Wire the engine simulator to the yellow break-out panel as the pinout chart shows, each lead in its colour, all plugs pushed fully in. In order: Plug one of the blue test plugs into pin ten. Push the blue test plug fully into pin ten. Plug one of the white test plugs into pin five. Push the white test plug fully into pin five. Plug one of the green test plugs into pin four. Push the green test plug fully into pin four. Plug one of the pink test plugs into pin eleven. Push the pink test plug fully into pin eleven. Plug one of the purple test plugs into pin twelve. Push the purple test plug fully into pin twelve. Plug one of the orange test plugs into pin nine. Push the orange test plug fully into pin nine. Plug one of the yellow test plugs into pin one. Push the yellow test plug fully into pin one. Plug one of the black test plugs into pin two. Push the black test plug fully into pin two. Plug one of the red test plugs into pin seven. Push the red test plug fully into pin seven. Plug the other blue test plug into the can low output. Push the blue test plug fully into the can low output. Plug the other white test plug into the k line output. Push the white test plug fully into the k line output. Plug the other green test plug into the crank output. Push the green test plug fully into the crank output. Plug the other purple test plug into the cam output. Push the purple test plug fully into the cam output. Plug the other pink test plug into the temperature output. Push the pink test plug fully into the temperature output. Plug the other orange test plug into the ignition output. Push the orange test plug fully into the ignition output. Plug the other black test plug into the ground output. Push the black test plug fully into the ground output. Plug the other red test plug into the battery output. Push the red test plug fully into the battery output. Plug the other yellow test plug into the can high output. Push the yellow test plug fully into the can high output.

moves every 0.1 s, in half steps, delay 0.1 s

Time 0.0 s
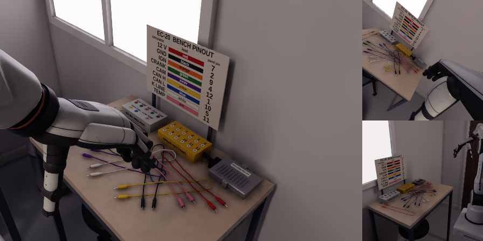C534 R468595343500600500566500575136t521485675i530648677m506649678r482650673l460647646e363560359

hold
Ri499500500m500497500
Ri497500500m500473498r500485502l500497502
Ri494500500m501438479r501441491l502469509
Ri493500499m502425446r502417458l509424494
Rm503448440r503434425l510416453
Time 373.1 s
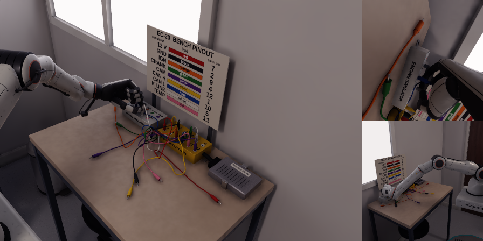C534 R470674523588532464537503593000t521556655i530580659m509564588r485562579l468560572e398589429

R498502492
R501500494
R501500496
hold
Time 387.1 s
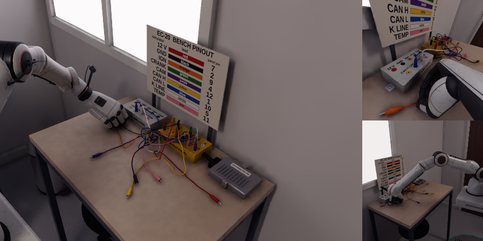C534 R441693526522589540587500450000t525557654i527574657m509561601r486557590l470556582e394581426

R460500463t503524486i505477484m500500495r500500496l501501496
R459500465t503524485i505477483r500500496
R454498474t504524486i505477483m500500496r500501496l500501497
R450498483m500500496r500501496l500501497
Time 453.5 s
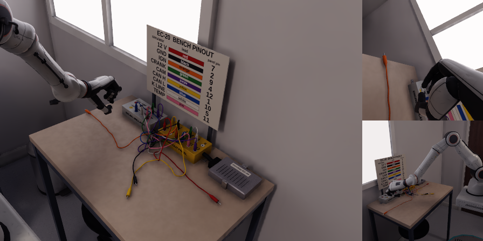C534 R435671523543588521512471595004t524548654i525586657m509562605r486557594l470556584e399549405

R452506526505534546500
R457506522505532546500
R459508520505530546500
R457512520507528548500
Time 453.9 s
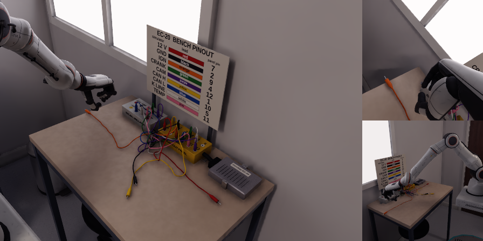C534 R424673528519597516540478589004t524548654i525586657m509562605r486557594l470556584e398551407

R457516520507526546500
R463520517506524540500
R467520517504520534500
R475516509503512524500
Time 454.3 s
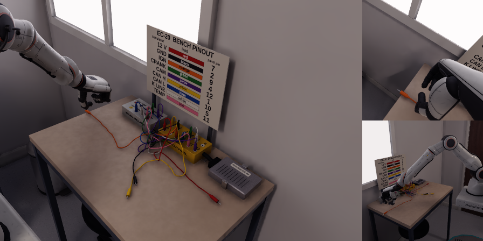C534 R412678533486597519564494577004t524548654i525586657m509562605r486557594l470556584e398556411

R483508505503506516500
R492502502502504508500
hold
hold
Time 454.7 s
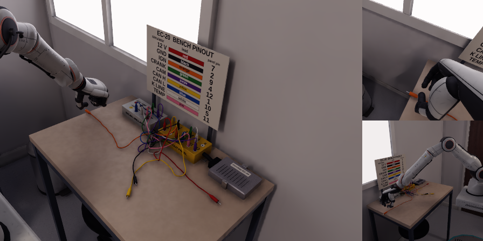C534 R409680535477595521568500573004t524548654i525586657m509562605r486557594l470556584e398557412

hold
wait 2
R501498496
hold
hold
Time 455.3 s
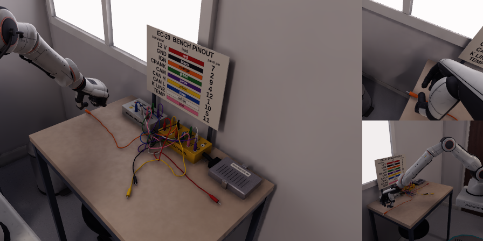C534 R409680535477595521568500573004t524548654i525586657m509562605r486557594l470556584e398557412

hold
R498506500
R494518503
R491532506502502500500
R491540508
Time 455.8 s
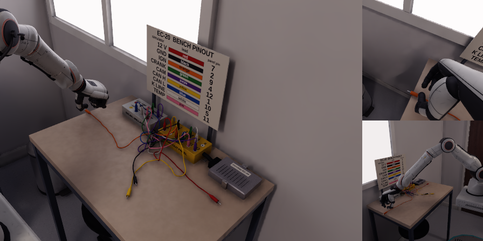C534 R408683536477595521568500573004t524548654i525586657m509562605r486557594l470556584e398558413

R491540506
R493530505
R494518503500502500500
R498512500
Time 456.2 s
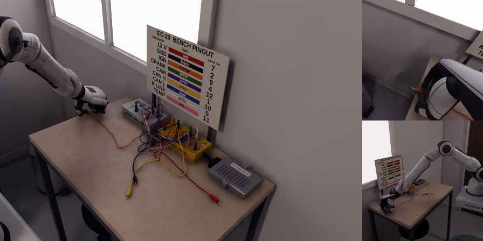C534 R406692537478595521569500572004t524548654i525586657m509562605r486557594l470556584e397565418

R498506500
R500506498
R500506498
hold
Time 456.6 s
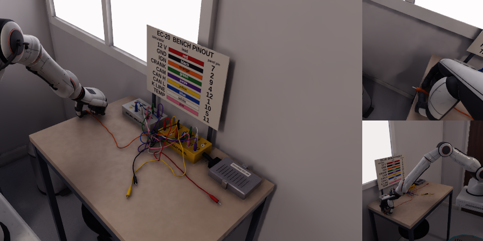C534 R406693538478595521569500572004t524548654i525585656m509562605r486557594l470556584e397566419

Rt500501500i500498500r500500499
Rt501506498i501494498m500500497r500500497l500500498
R499504496t502514495i503487494m500499495r500500496l500500496
Rt503521490i504480489r500500496l501501496
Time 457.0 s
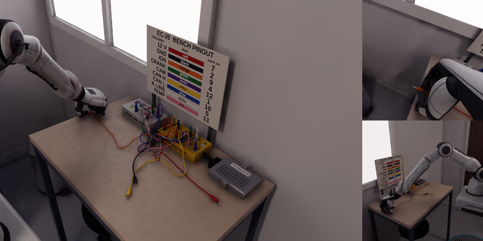C534 R406693538478595521569500572000t525553652i526580654m509561602r486557591l470556582e397566419

Rt502520490i503481489m500500495r500500496l501501496
Rt502519491i503482490m500500495r500500496l501501497
Rt502520490i502481490m500500496r500501496l500501497
Rt503521489i503481489m500500496r500501496l500501497
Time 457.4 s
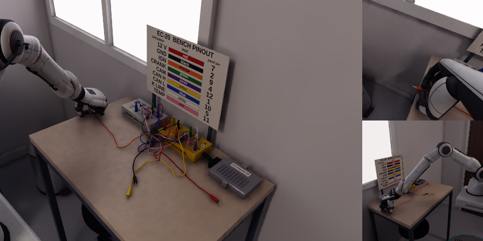C534 R406693538478595521569500572000t525554653i526579655m509561596r486557586l470557577e397566419

Rt503522488i504479488m500500496r500501496l500501497
hold
Rt503523488m500501497r499501497l500501497
hold
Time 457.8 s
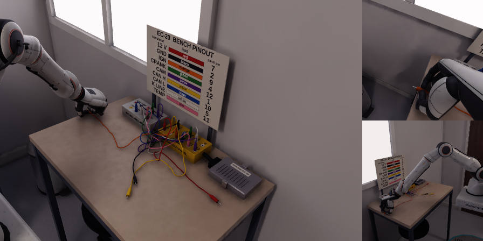C534 R406693538478595521569500572000t525554653i527579655m509561592r486558582l469559574e397566419

hold
R500494498m500502498r500502499
R501484496
R502468491501498496500t503521488i503480488r500502499
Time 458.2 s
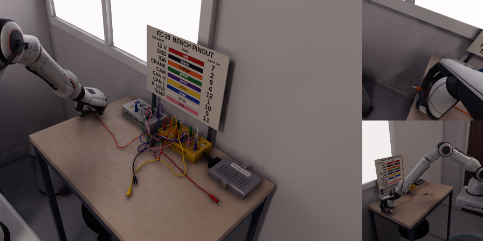C534 R406692538478595521569500572000t525555654i527580656m509564589r486560580l469559572e397565418

R506452487500494492500t502517490i502483490m500501498r499502498l500501499
R508436480497492486500t502513493i502487493m500501497r499501497l500501498
R513430471496488478500t502509495i501491495m500501498r500501498
R518430464495484473500t502511494i500488494m500500501r500501500l501500500
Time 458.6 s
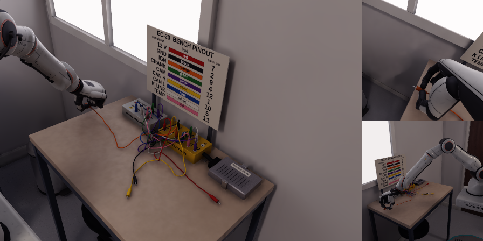C534 R408680534487597520565493576000t525554654i527580656m509565586r486561578l468560571e396556412

R525438461492482467500t502514492i501486492r500500501
R535448459490478461500t502517491i502484491l501499501
R541456458491474455500t503520489i504482489
R544462455491472453500t503522487i504480487
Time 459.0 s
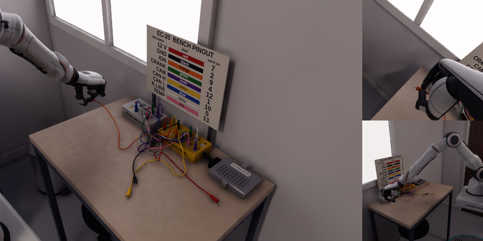C534 R415669527509598515550482585000t525554654i526580656m509565588r486561579l469560571e395549405

R544466455491472451500t504523486i505479486m500499501
R546468454491472451500t503523486
R547470458491474453500
R555472467491474451500
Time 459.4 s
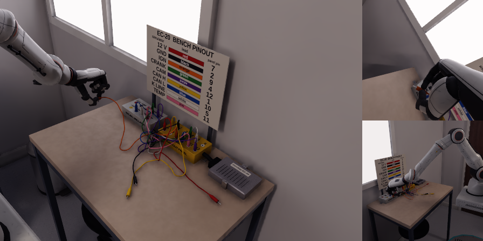C534 R428661517544588515520474594000t525555654i526580655m509564589r486561579l469559571e395542397

R563476476490472449500
R569480489491472451500
R575480498491474453500
R579484507491474453500
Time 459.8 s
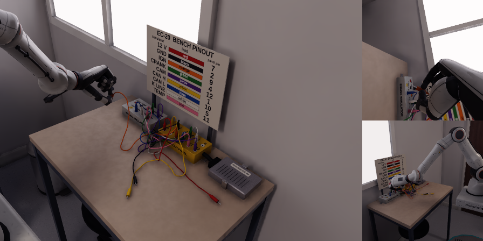C534 R443655515568570521493477597000t525555654i526580655m509564589r486561579l469559571e397541395

R580488515493474454500
R581496529494476460500
R579504542496482468500
R576516555497484472500
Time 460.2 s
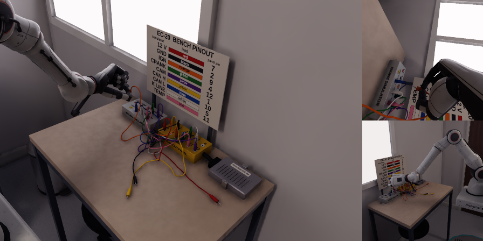C534 R463653522583545533468490594000t525555654i526580655m509564589r486561579l469559571e407547402

R564526559497486476500
R548532548498488480500
R533530534499488484500
R518522519500492490500
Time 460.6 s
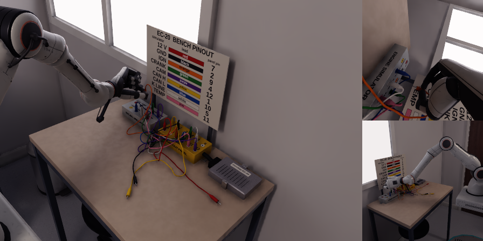C534 R474659534586532539459498591000t525555654i526580655m509564589r486561579l469559571e414559411

R505516507501496494500
hold
Rt503519489i504482490m500501499
Rt503515491i503486492m500501497r499502498l500501499
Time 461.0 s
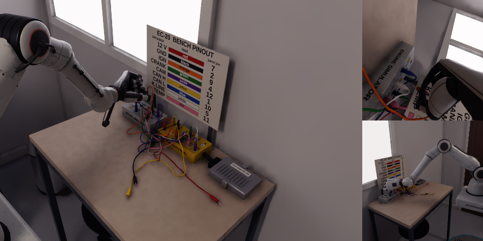C534 R475661535586530541457500590000t525555654i526580655m509564589r486561579l469559571e414562412

R502498498t502511494i502490495
Rt502510495i502491496m500500499r500501499
Rt501510495m500500501r500499500l501500501
hold
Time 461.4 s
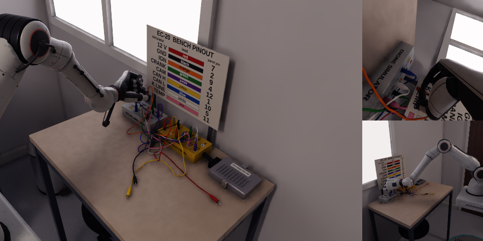C534 R475661535586530541457499590000t525554654i526580656m509565586r486562578l468560570e415562412

hold
Rm500500502r500500501l501499501
hold
hold
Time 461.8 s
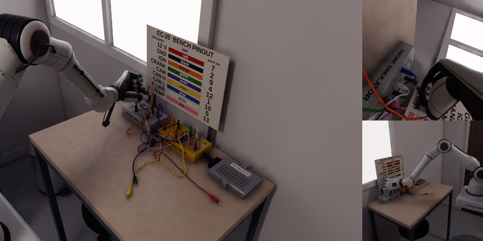C534 R475661535586530541457499590000t525554654i527580656m509565588r486561579l469560572e415562412

R499504496
R497512496
R497524494
R497530494
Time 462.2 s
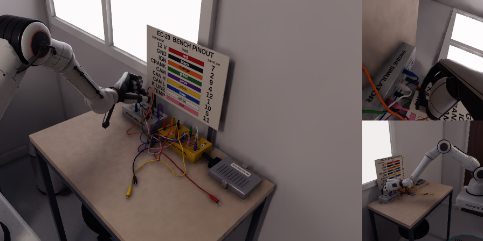C534 R475664535586530541457499590000t525554654i527580656m509565589r486561579l469559572e415563414

R497532494
R497526496502498498500
R499518496
R499510496500500500500
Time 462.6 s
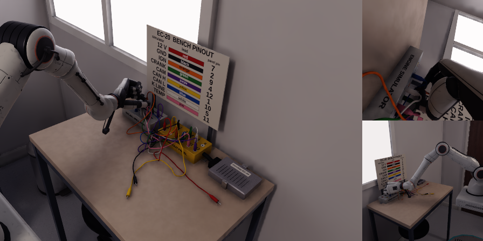C534 R474671535586529542457499590000t525554654i527580656m509565589r486561579l469559572e416567416

R500504498t501511495i502489495
R500506498
R500508498t501512494i501488493m500499500
R502508498t502516493i502485492
